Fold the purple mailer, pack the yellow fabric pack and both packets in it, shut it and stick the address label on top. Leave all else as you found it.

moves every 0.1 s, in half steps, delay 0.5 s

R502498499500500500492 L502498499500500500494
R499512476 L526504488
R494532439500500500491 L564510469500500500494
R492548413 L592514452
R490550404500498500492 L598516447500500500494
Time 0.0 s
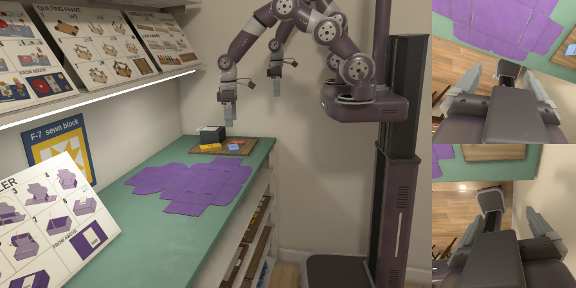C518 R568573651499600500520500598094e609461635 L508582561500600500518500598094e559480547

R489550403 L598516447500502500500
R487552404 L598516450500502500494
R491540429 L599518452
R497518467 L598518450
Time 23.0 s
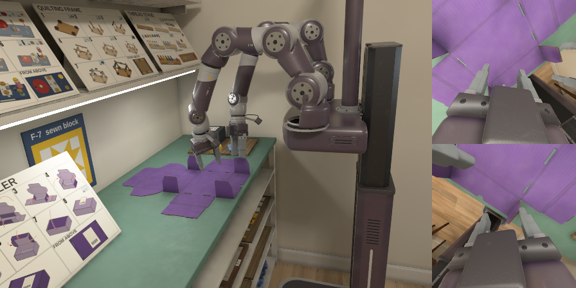C518 R513618568494597478458518589079e547500579 L483620548512596525594481528073e509504515

R504504502
hold
hold
R500514500 L500514503
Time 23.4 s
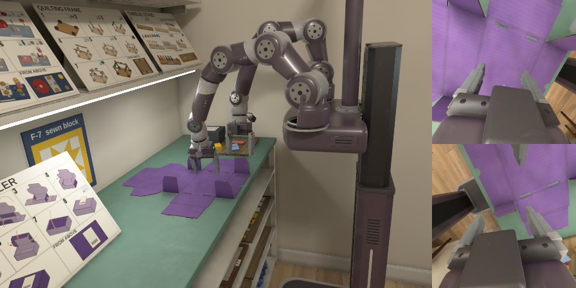C518 R515620573495599486410502543094e550501579 L480633561510597523595498470080e507520525

R500528500 L499526506
R500536500 L499526506
R500534500 L500516503
R502528499 L502508499
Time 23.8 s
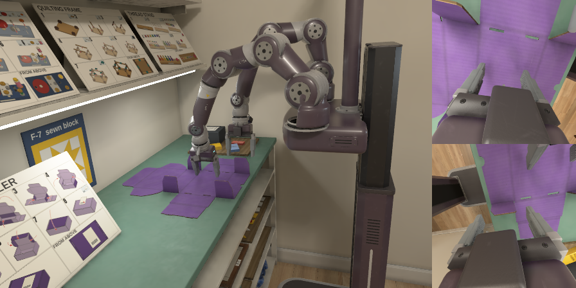C518 R515620573495599487406500535094e550502579 L480635561509596525594500465080e507521525

R499522498 L503510498
R492512503 L503512498
R485502507502502499500
R480490507
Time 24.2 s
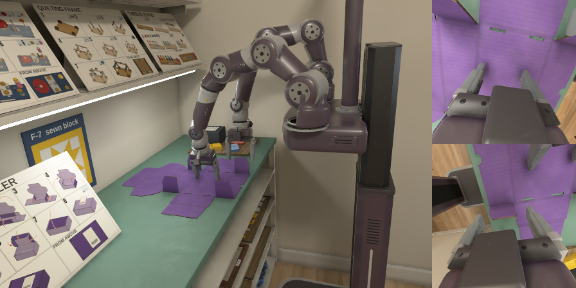C518 R515626574495599487407500536094e548506579 L480639563509596524594500465080e506525526

R476480505
R473472508
R467468510
R463470511
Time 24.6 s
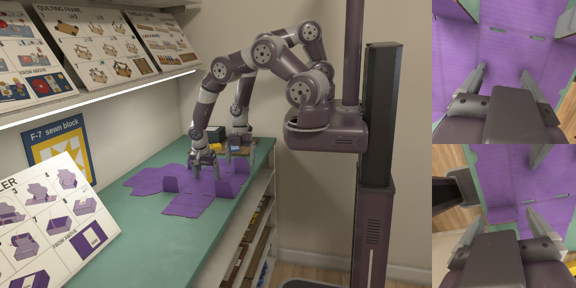C518 R513630574495599487407500536094e545510580 L480639563509596525594500465080e506526527

R459472512
R459476512
R461480512501500504491
R461486512
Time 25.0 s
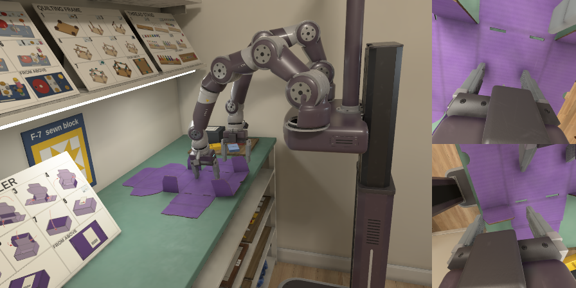C518 R510626575496599487407501536094e544509580 L480639563509596525594500465080e506526527

R457492513502500503487
R460498513501502502500
R461506512501502502486
R466512511
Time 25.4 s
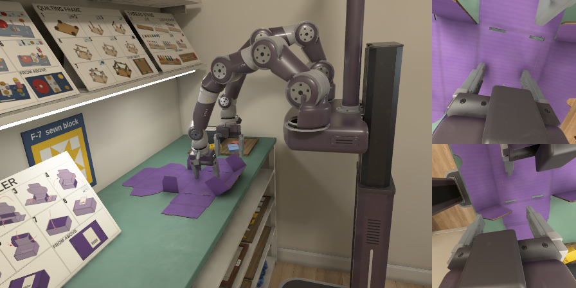C518 R502621578496599487407502536087e542506582 L480639563509596525594500465080e506526527

R473516508500500503479
R481520505
R487520503501500502476
R496518501
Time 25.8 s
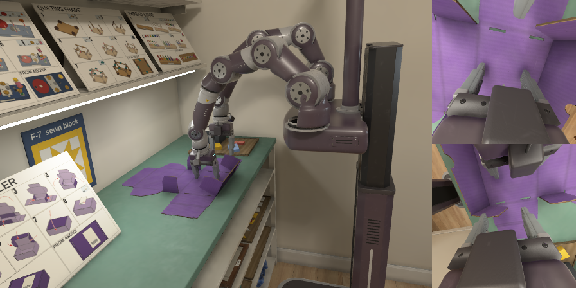C518 R494620580496599487407501537061e538509583 L480639563509596525594500465080e506526526

R497510500
R500506497
hold
R503504498
